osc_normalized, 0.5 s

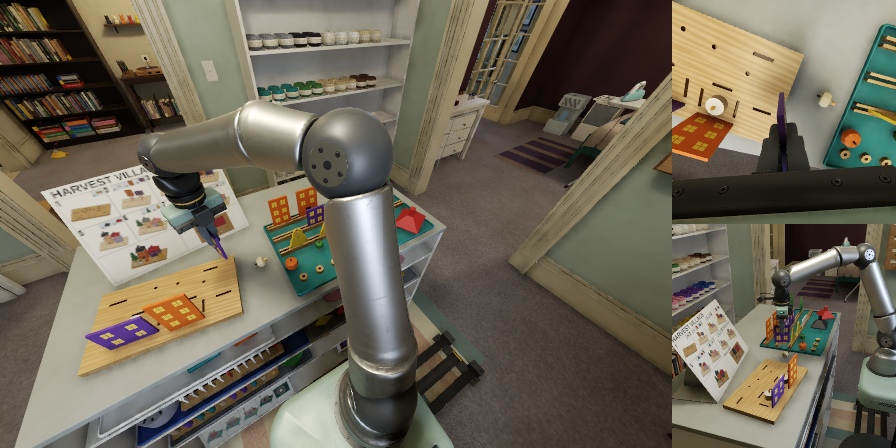R 488 191 186, 0 0 -100, 35 -94 0, 5. Base. Head -29 44. Camera 4 109 600, 63 -36 -69, -49 -87 0

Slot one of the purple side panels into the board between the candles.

[-0.123, 0.725, 0.005, 0.004, -0.003, -0.434, 1.00, 0.000, 0.000, 0.000, 0.000, 0.000]
